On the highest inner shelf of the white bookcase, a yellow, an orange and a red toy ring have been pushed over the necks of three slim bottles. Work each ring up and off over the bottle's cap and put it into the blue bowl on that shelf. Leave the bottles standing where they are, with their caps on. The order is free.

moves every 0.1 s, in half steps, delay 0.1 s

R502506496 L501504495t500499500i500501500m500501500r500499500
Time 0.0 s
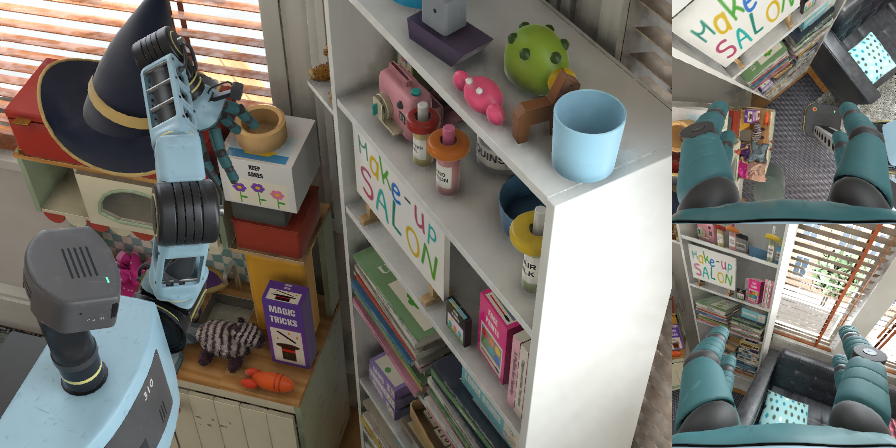C546 R426824370578511561562474426112t519434631i519566631m481566631r481434631e354880369 L434800582541591493479501402111t519566631i519434631m481434631r481566631e428768507

L501496502503500505500t500491500i500509500m500509500r500491500
L499490510508498514500t500492503i500513504m500513504r500487504e521494551
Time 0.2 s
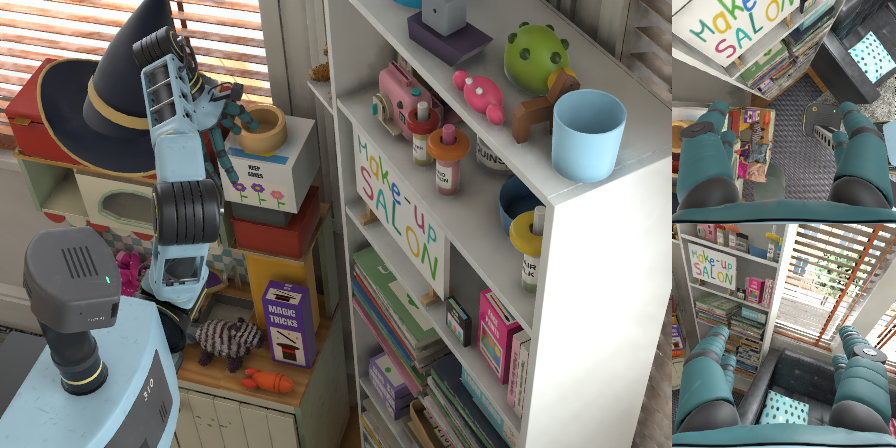C546 R426824370578511561562474426112t519434631i519566631m481566631r481434631e354880369 L433800582541591493479502402110t519563631i519436631m481436631r481564631e428768508

L498480524516498528500t500496500i500504500m500504500r500496500e550504561
L497470541525496543500t500498499i500502499m500502499r500498499e571512569
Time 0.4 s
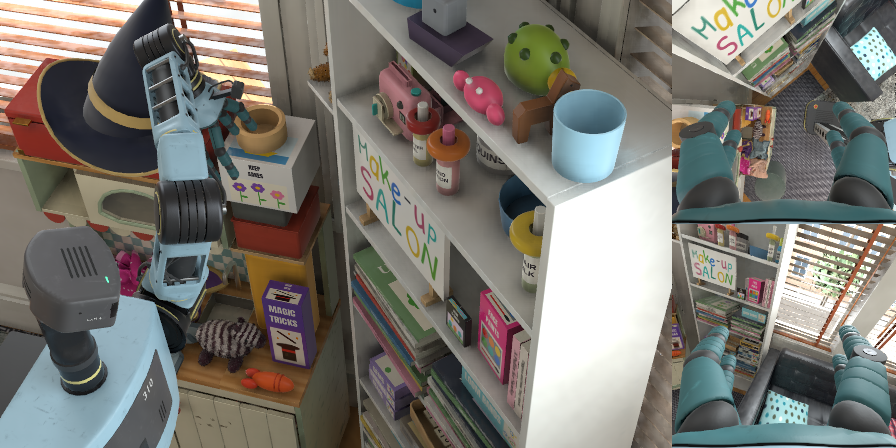C546 R426824370578511561562474426112t519434631i519566631m481566631r481434631e354880369 L433798584536593496480504402099t519559633i519443633m481443633r481557633e432768509

L498460555535496559500t500500498
L496452565544498571500t500498499i500502499m500502499r500498499
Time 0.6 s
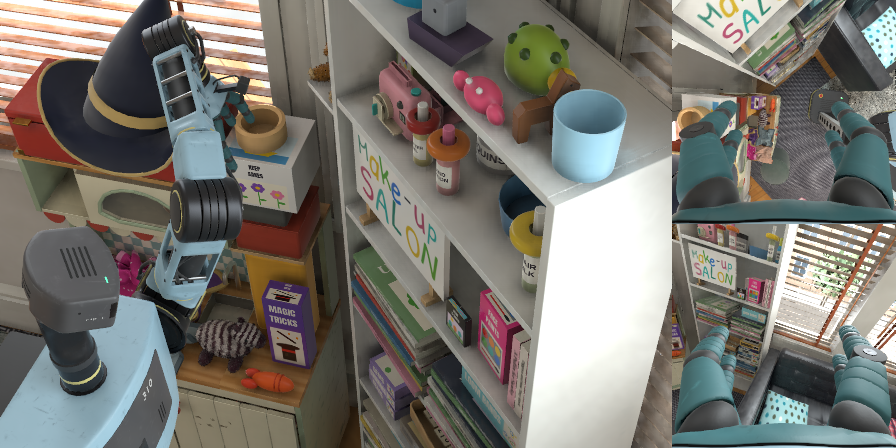C546 R426824370578511561562474426112t519434631i519566631m481566631r481434631e354880369 L432795589523597504480509402098t519558631i519443632m481443632r481557632e439771512

L497448567550500577500t500489502i500517502m500517502r500483502
L500446563555504581500t500498500i500502500m500502500r500498500e560532539
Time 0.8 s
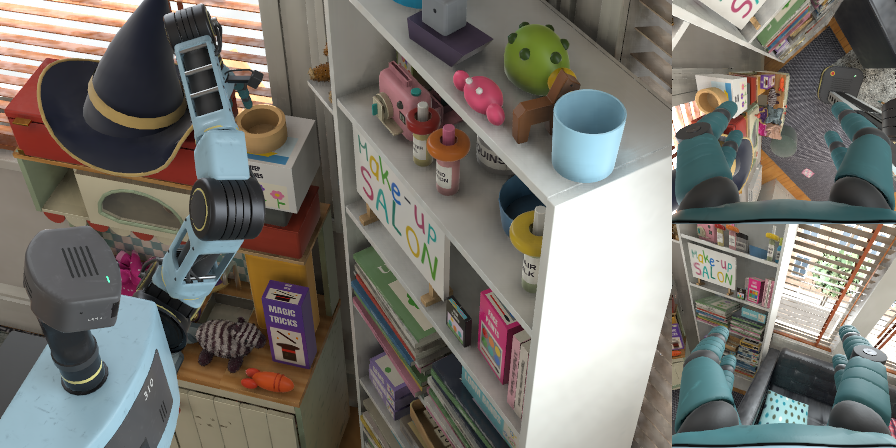C546 R426824370578511561562474426112t519434631i519566631m481566631r481434631e354880369 L431792595503599516477516404091t519555632i519447632m481447632r481553632e445773513

L505448555555506581500i500497499m500497499r500503499e561538524
L510448548558510582500e561546513
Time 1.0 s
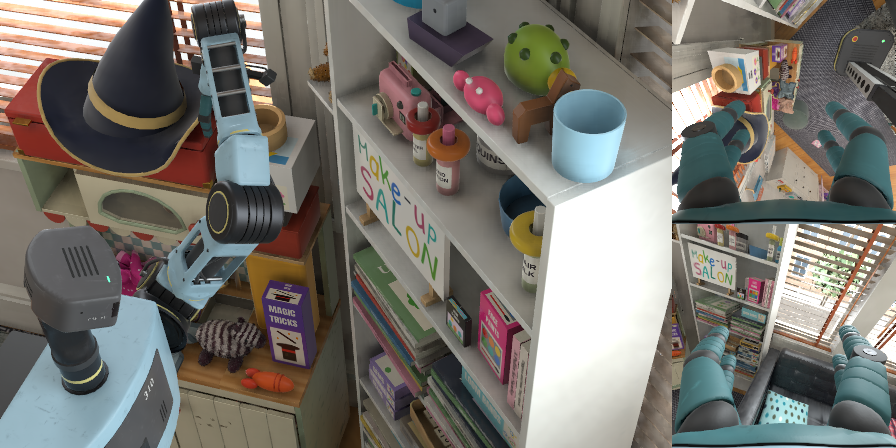C546 R426824370578511561562474426112t519434631i519566631m481566631r481434631e354880369 L430787600482594530472524407089t519554632i519448632m481448632r481552632e450777513

L517450541558512582500i500496499m500496499r500504499e564556502
L524452532558514582500e564568495
